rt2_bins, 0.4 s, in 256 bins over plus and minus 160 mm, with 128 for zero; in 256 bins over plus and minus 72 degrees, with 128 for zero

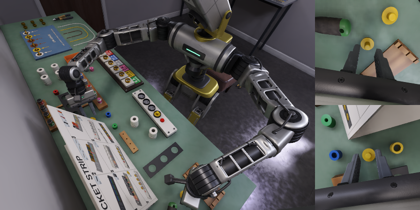R 567 -222 53, 9 36 -93, 97 -23 0, 30. L 539 312 55, 0 0 -100, -96 -28 0, 30. Base. Camera 720 251 696, -51 -34 -79, -64 76 9

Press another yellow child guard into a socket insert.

0 128 128 128 128 128 128 185 128 127 126 128 128 128 185 128 128 128
